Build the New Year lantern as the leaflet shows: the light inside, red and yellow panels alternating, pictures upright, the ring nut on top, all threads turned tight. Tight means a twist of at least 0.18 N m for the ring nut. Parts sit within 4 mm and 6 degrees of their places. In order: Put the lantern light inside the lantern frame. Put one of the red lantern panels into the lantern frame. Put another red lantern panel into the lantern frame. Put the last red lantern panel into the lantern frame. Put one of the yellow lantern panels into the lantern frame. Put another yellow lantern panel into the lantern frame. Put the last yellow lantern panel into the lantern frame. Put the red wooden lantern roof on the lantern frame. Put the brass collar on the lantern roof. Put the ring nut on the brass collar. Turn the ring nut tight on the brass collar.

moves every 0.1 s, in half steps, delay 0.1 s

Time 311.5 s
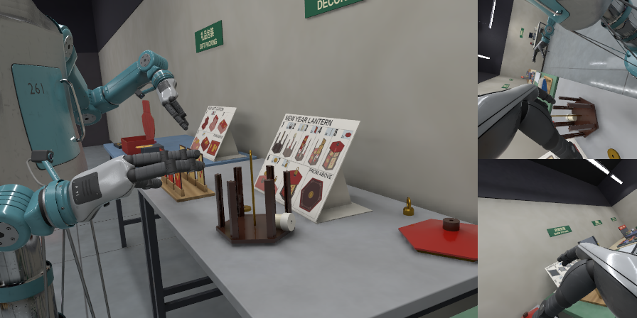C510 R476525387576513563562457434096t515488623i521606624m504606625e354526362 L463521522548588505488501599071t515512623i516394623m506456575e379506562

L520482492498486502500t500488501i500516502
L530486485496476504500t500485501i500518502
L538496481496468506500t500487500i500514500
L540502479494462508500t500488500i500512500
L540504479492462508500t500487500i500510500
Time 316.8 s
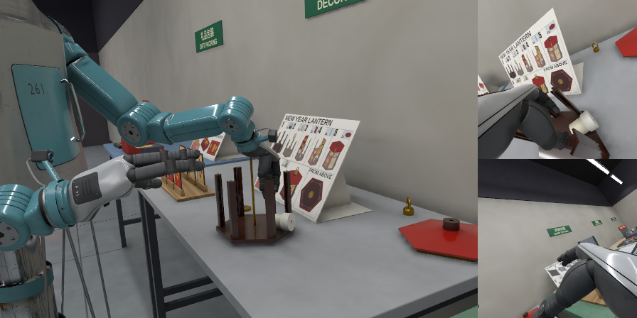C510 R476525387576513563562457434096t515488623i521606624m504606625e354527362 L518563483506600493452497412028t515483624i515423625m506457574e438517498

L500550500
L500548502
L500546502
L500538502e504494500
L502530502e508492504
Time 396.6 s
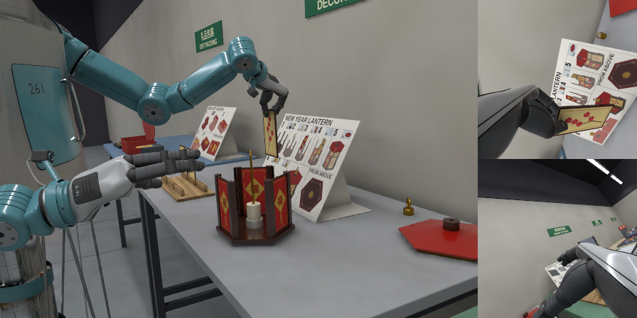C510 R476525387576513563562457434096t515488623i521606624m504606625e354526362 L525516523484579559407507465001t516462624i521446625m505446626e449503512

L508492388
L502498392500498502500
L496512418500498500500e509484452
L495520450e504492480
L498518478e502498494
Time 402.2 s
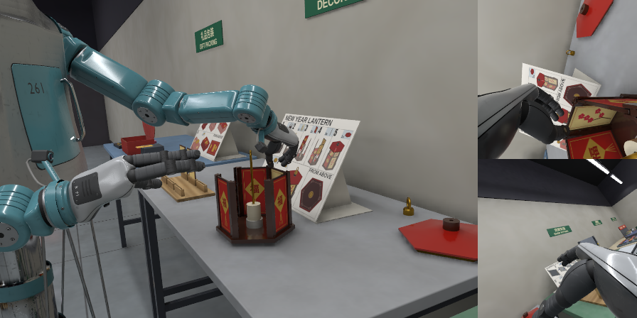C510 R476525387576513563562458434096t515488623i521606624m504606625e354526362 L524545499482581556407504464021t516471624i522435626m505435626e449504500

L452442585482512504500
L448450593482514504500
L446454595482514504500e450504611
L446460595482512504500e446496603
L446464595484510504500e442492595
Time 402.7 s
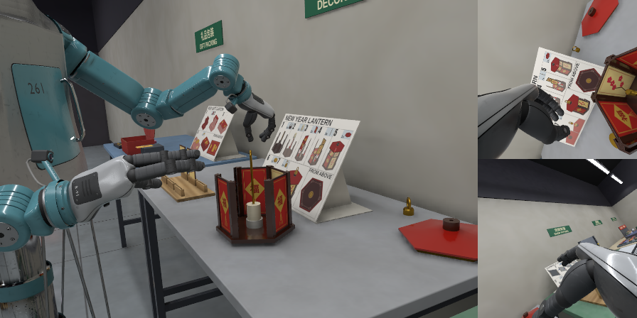C510 R476525387576513563562457434096t515488623i521606624m504606625e354526362 L512531520486588545403497475021t516471624i522435626m505435626e439509528

L444470597486508504500
L444472597488508502500
L444476597490506502500
L444480597492504502500
L444484597
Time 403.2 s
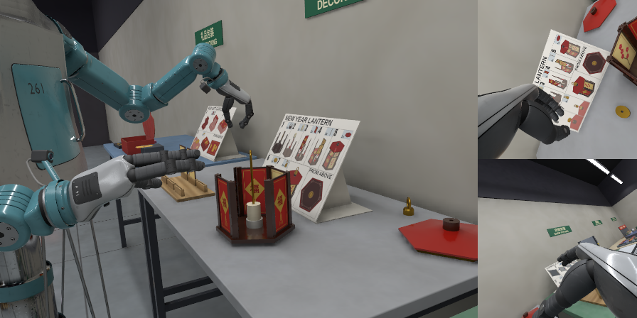C510 R476525387576513563562457434096t515488623i521606624m504606625e354526362 L498524545487592536402493483021t516471624i522435626m505435626e422506551

L442488595498500500500
L442494595500498500500
L442498595502496500500
L442502595506494500500
L442506593508492498500
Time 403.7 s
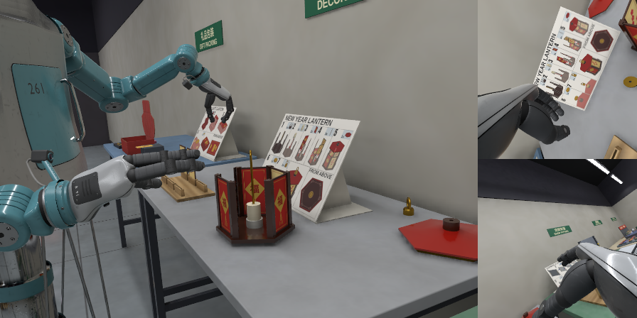C510 R476525387576513563562457434096t515488623i521606624m504606625e354526362 L481522573487592536402493481021t516471624i522435626m505435626e397496568

L442514591510490498500
L440522591514490498500
L440530591516488496500
L440536587518486496500
L442546583520484498500
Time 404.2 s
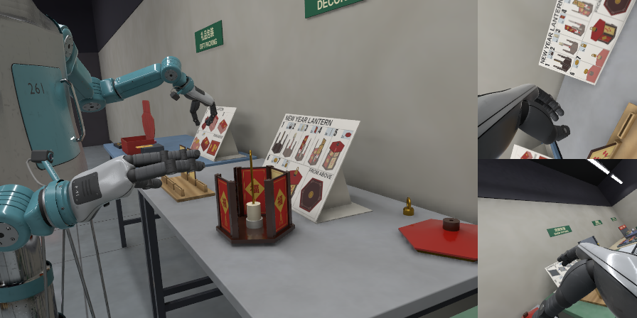C510 R476525387576513563562457434096t515488623i521606624m504606625e354526362 L466528597486588545404500471021t516471624i522435626m505435626e379498567

L445556577520482498500
L449566567520484496500
L455572557518486496500
L469566539512490498500
L482552520
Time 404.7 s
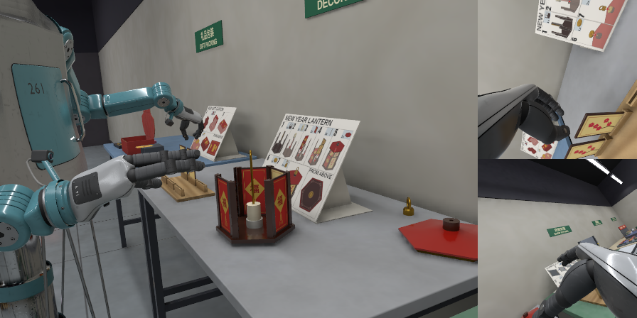C510 R476525387576513563562457434096t515488623i521606624m504606625e354526362 L455543613483581555409508460021t516471624i522435626m505435626e371505561

L492528508504498500500
hold
hold
hold
hold
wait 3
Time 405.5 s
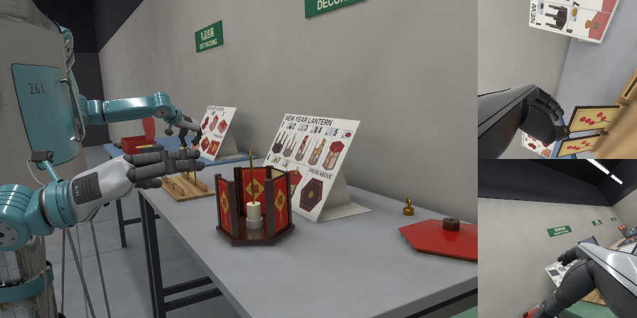C510 R476525387576513563562457434096t515488623i521606624m504606625e354526362 L453548615482580557409509459021t516471624i522435626m505435626e370508559

L502516500t500498500i500502500m500501500
L500534500t500496499i499503499m500502499
L500542500t500498500i500503500m500503500
L500538500500502498500t500498499i500502499m500502499
L500524500t500498500
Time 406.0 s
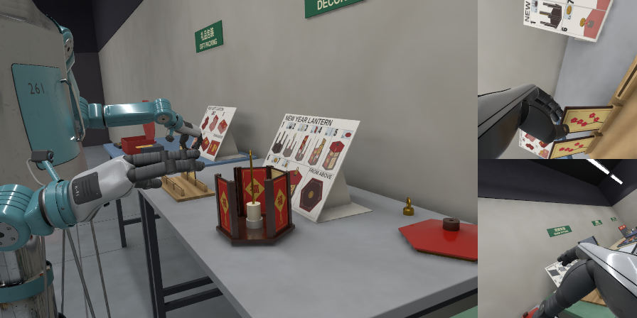C510 R476525387576513563562457434096t515488623i521606624m504606625e354526362 L453554615482580557409509459016t516468624i521438625m505437625e371510557

Lt499500500
Lt500499500i500501500m500501500
Li500499501
Lt500497501i500502501m500504501
Li500503501
Lt500496500i500505500m499504500
Lt500494500i500506500m499505500
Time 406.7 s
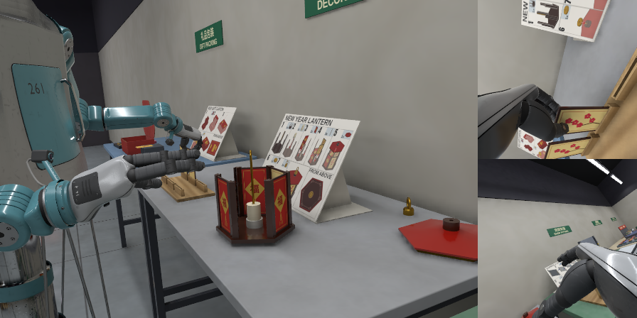C510 R476525387576513563562457434096t515488623i521606624m504606625e354526362 L453556615483580557409509460011t515466625i521440626m505441626e371511556

Lt500494500i500506500m500505500
Li500506500m500505500
Lt500498499i500502499m500501499
L500498500t500496498i499502499m500501499
L500486500t500496498
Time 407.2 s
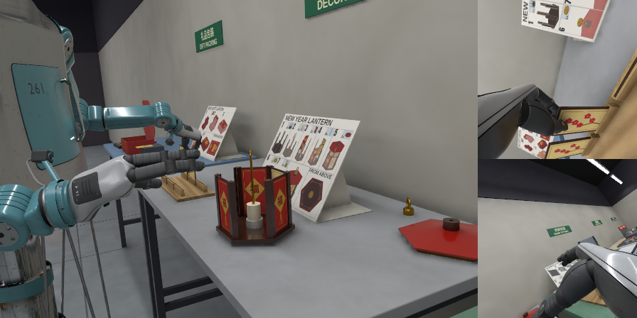C510 R476525387576513563562457434096t515488623i521606624m504606625e354526362 L453556615483580557409509460001t515462625i521446626m504445626e371511556

L500470500
L500460500
L500462500
L500476500
hold
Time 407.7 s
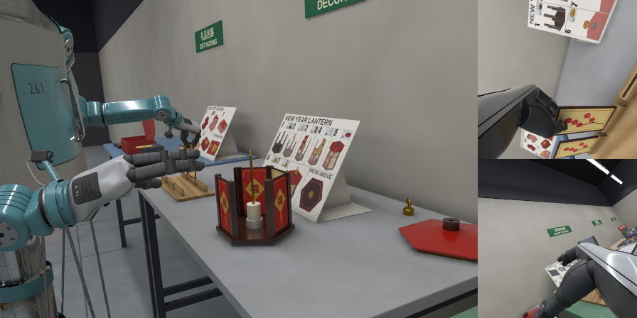C510 R476525387576513563562457434096t515488623i521606624m504606625e354526362 L453549615483580557409510460001t515462624i521446626m504445626e370509558

hold
hold
L510484490
L522468478500502500500
L539460453500506500500
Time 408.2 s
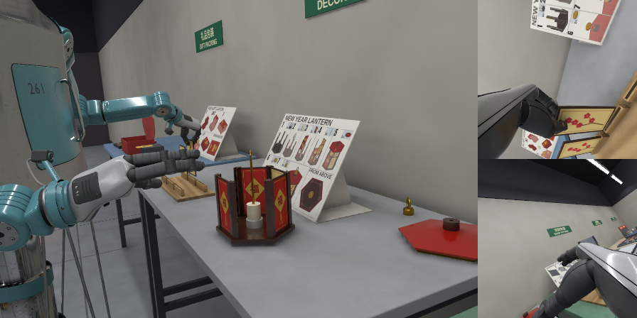C510 R476525387576513563562457434096t515488623i521606624m504606625e354526362 L455546614483580557409510460001t515462624i521446626m504445626e370508559

L553458431500510500500e526494512
L558458415500514498500e532496509
L558460409502516498500e534500507
L554464405502516498500e538502505
L550466403500518500500
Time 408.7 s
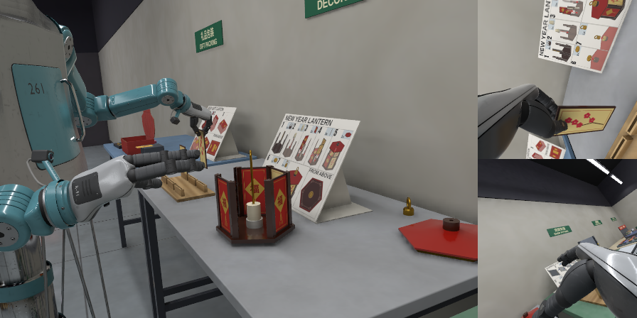C510 R476525387576513563562457434096t515488623i521606624m504606625e354526362 L468535594490580560405511470001t515462624i521446626m504445626e377507561

L548466401500522500500
L546468399500526500500
L540468397500528500500
L538470395500530500500
L534470395500532500500
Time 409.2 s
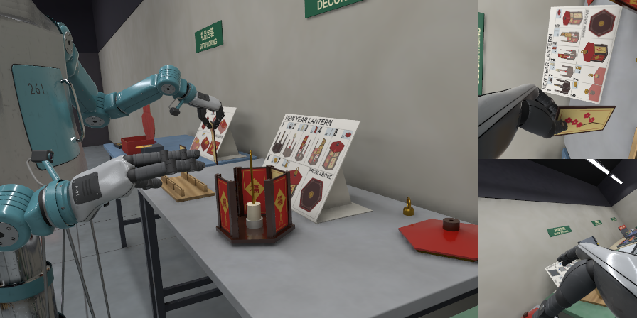C510 R476525387576513563562457434096t515488623i521606624m504606625e354527362 L480527567503579561401511491001t515462624i521446626m504445626e388508561

L532470395500536502500
L528472393500536502500
L526474391498538502500
L522476390498538502500
L520478390498540502500
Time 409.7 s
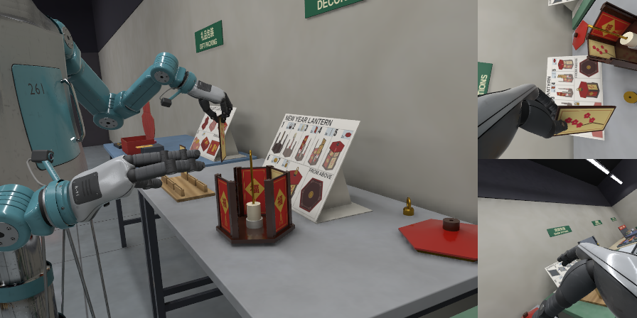C510 R476525387576513563562457434096t515488623i521606624m504606625e354527362 L488519539521579557403509523001t515462624i521446626m504445626e400510558

L516482390498540502500
L512484390498540502500
L506490390498538502500
L500496396498534502500
L498506418498524500500
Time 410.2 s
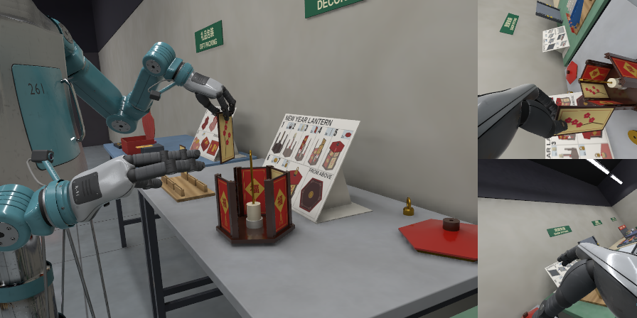C510 R476525387576513563562457434096t515488623i521606624m504606625e354527362 L491516510538580546417508555001t515462624i521446626m504445626e413513550

L497512444500514500500
L497510472500506500500
hold
hold
hold
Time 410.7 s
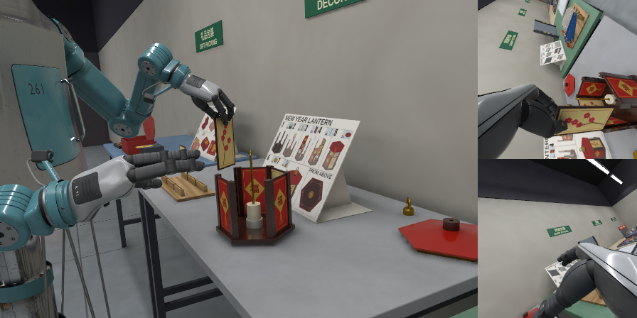C510 R476525387576513563562457434096t515488623i521606624m504606625e354527362 L491517500542580542422508562001t515462624i521446626m504445626e417516545

hold
hold
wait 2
L500504500498502498500
L500508500
L498508500498502498500
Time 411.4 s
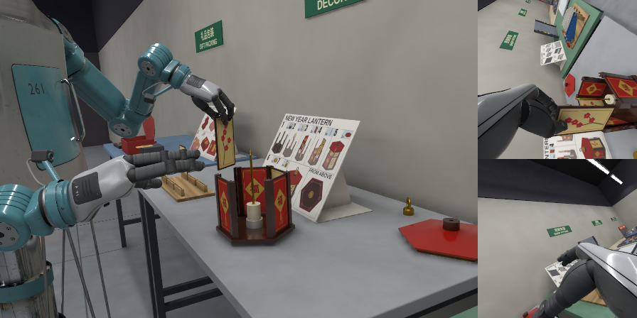C510 R476525387576513563562457434096t515488623i521606624m504606625e354527362 L491518500543580541422509563001t515462624i521446626m504445626e415516545

L500506500
L500506500
L500508500
L500510500
L500510500
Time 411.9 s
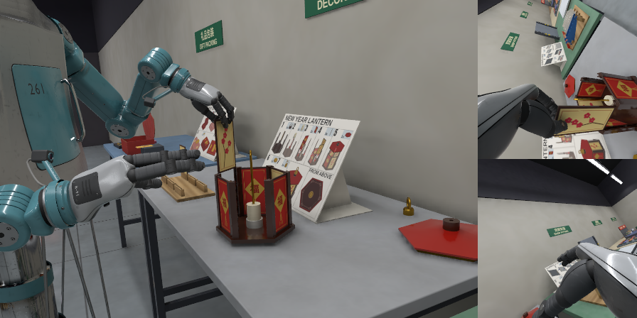C510 R476525387576513563562457434096t515488623i521606624m504606625e354527362 L491519500543580541423510563001t515462624i521446626m504445626e414516546

L500508500
hold
hold
hold
hold
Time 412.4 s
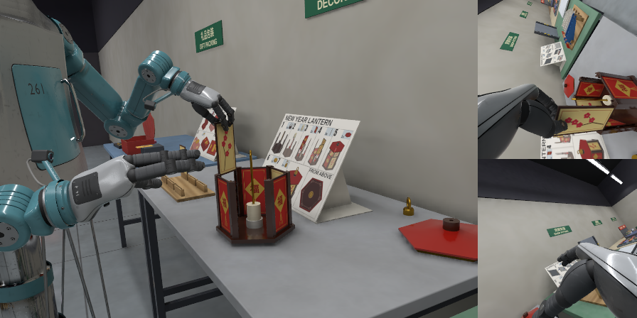C510 R476525387576513563562457434096t515488623i521606624m504606625e354527362 L491521500543580541423510563001t515462624i521446626m504445626e413517546

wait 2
L500514500
L500532500
L500552500
L500564500
L500570500
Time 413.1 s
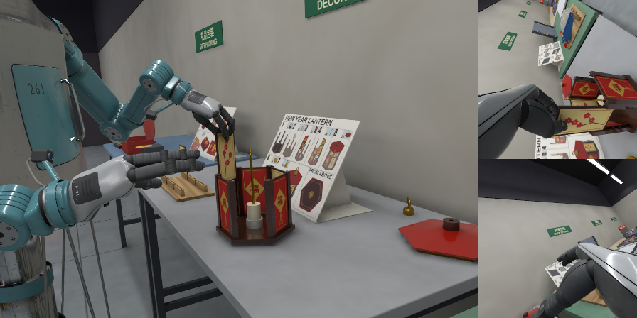C510 R476525387576513563562457434096t515488623i521606624m504606625e354527362 L491529500543580541423510563001t515462624i521446626m504445626e410518546

L498572500
L498572500
L500570500
L500562500500502500500
L500550500
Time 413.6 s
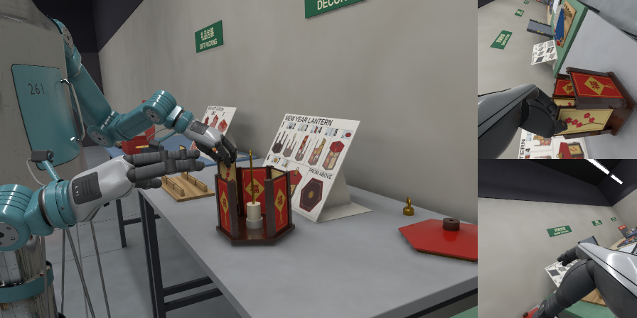C510 R476525387576513563562457434096t515488623i521606624m504606625e354527362 L491547500543580541423510563001t515462624i521446626m504445626e401522545

L500536500
L500526500t500498499i500501499
L500514500t500499500m500501500
Lt500501500i500499500m500499500
Lt500501500i500499500m500498500
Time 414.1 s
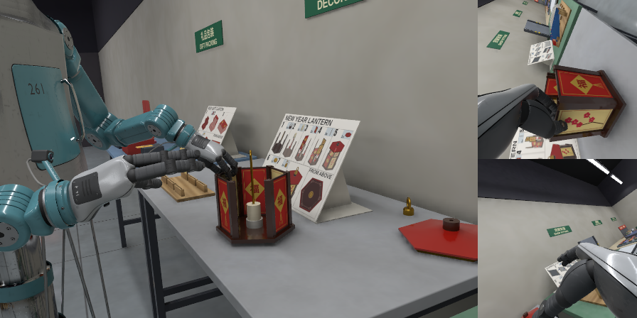C510 R476525387576513563562457434096t515488623i521606624m504606625e354527362 L491555500544580541423510563002t515462625i521445625m504445626e398524543

Lt500502500i500498501m500497500
L500500500t500503500i500497500m500497500
Lt500506500i500493500m500494500
Lt500507500i500492500m500493500
Li500493500
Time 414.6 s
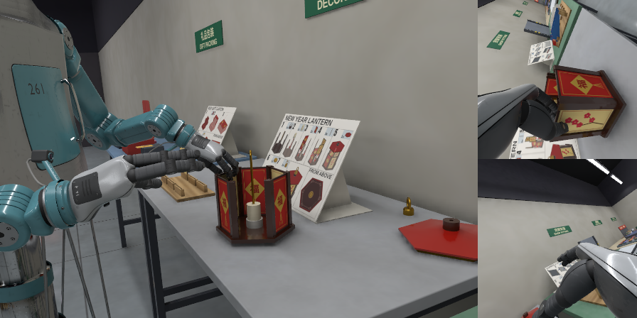C510 R476525387576513563562457434096t515488623i521606624m504606625e354527362 L491555500544580540423510564011t515466625i521440626m504440626e398524543

Li500497500
hold
hold
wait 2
L500480500
L498460504500498500500
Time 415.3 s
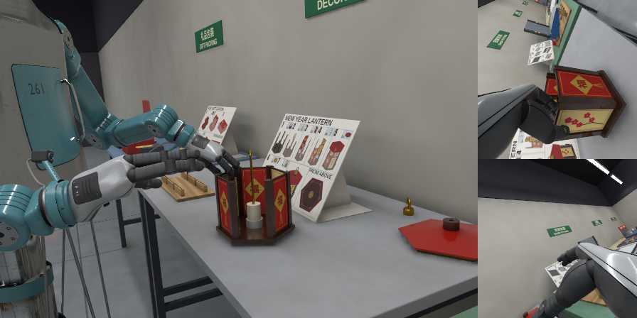C510 R476525387576513563562457434096t515488623i521606624m504606625e354527362 L491554500544580540423510564020t515471624i521436626m504435626e398524543

L494444526500494500500
L489442552498486502500
L483454576496476502500
L478472588496468504500
L476482596498462504500
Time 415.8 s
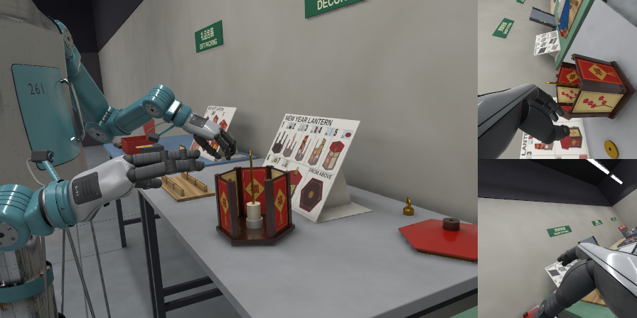C510 R476525387576513563562457434096t515488623i521606624m504606625e354527362 L488542512537582544416510553020t515471624i521436626m504435626e398519549

L474486599498460504500
L472490603496462504500
L470492605498462504500
L470494607498464504500
L470494605498464506500
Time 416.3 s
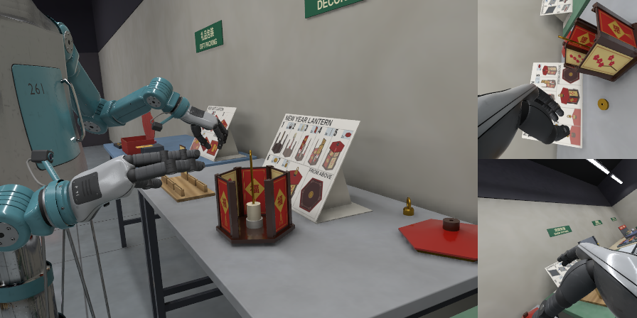C510 R476525387576513563562457434096t515488623i521606624m504606625e354527362 L480539539518584551403508522020t515471625i521436626m504435626e389513557

L468496607500466506500
L466496607502468504500e466466523
L466498605502472502500
L466498605502474502500
L464500605502474504500
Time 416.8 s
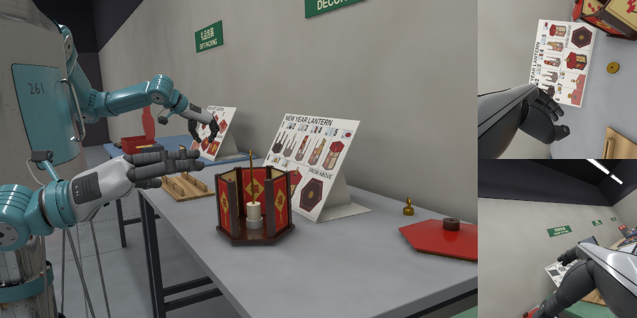C510 R476525387576513563562457434096t515488623i521606624m504606625e354526362 L471538566501585553400505494020t515471624i521436626m504435626e380504563

L464500605502476502500
L462502605504478502500
L460504605504480500500
L460504603504482500500
L460504603504484500500
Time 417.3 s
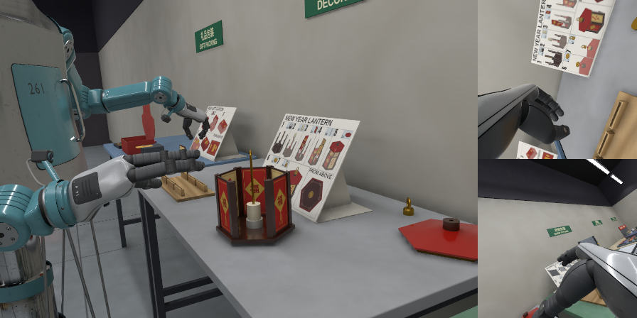C510 R476525387576513563562457434096t515488623i521606624m504606625e354526362 L460538597488584553404504472020t515471624i521436626m504435626e370501564

L460506603506486500500
L460510603506486498500e486490502
L458512601506488498500
L456514601506490498500
L456520597506492498500
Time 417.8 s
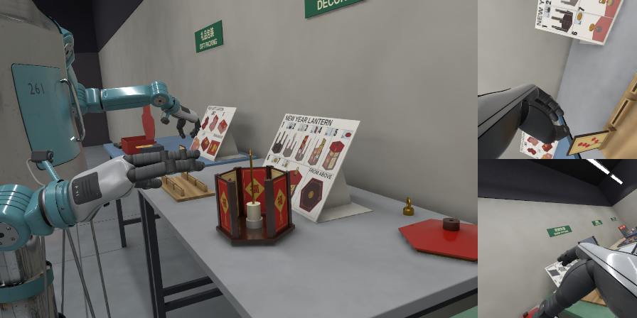C510 R476525387576513563562457434096t515488623i521606624m504606625e354526362 L451541621483582555407506463020t515471625i521436626m504435626e368499564

L458526589506494498500
L469528567506496498500
L481528540
L490518518
L498508504
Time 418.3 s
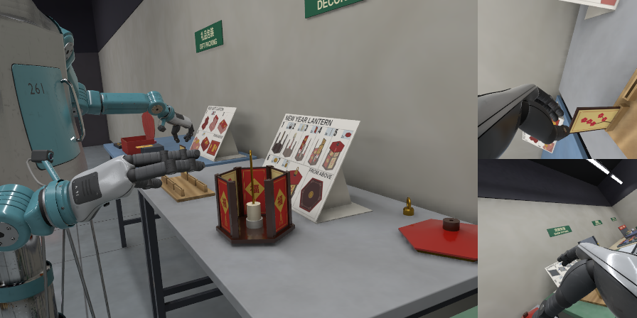C510 R476525387576513563562457434096t515488623i521606624m504606625e354526362 L442547639482580557409508459020t515471625i521436626m504435626e368499565

hold
hold
hold
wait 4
L500516500t500497499i500502499m500502499
L500532500t500495499i500504499
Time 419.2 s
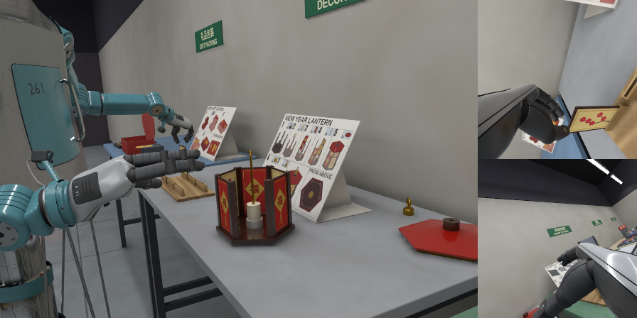C510 R476525387576513563562457434096t515488623i521606624m504606625e354526362 L443548639482580557409509459020t515471625i521436626m504435626e369499565

L498542502t500498500i500502500m500501500
L498540500500502498500t500497500i500502500m500501500
L498526500t500499500
L500508500500500500500t500498500m500501500
Lt500501500
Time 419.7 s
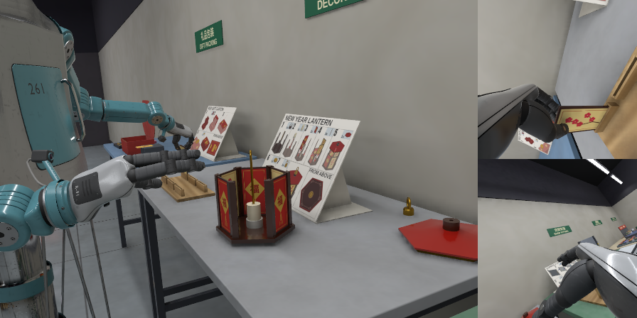C510 R476525387576513563562457434096t515488623i521606624m504606625e354526362 L442556639483580557409509460014t515467624i521439625m504437625e370503563

Lt500498500i500502500m500501500
Lt500497500i500504500m500505500
hold
Lt500497500i500504500m500505500
Lt500497500i500505500m500505500
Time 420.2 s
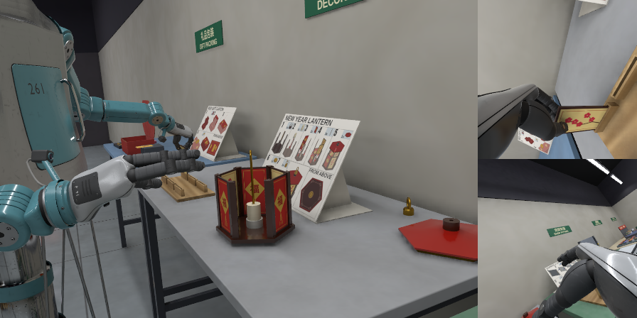C510 R476525387576513563562457434096t515488623i521606624m504606625e354526362 L442556639482580557409509459006t515463624i521443625m504442625e371503563

Lt500497500m500505500
Lt500497500i500505500m500505500
Lt500499499i500501499m500501499
L500498500t500497499i500501499
L500486500
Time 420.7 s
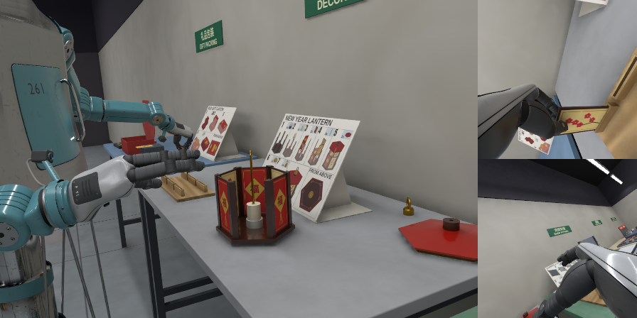C510 R476525387576513563562457434096t515488623i521606624m504606625e354526362 L442556639482580557409509459002t515463624i521447625m504446626e371503563

L500468500t500496499i500502500m500501500
L500460500
L500462500
L500476500
hold
